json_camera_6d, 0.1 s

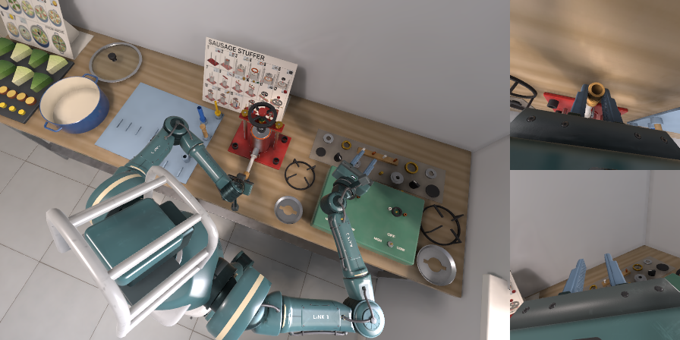R 368 -38 823, 65 -66 37, 76 62 -22, 35. L -50 45 1097, 17 -16 97, -94 -33 11, 25. Base. Camera 1081, 2 -36 -93
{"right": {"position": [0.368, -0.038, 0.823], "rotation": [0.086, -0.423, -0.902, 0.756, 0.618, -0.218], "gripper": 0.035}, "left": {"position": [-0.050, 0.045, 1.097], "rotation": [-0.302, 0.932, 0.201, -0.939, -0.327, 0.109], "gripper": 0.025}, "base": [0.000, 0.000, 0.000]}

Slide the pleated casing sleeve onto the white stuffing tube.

{"right": {"position": [0.368, -0.038, 0.823], "rotation": [0.085, -0.423, -0.902, 0.756, 0.617, -0.218], "gripper": 0.035}, "left": {"position": [-0.049, 0.043, 1.100], "rotation": [-0.283, 0.917, 0.280, -0.938, -0.325, 0.116], "gripper": 0.000}, "base": [0.000, 0.000, 0.000]}
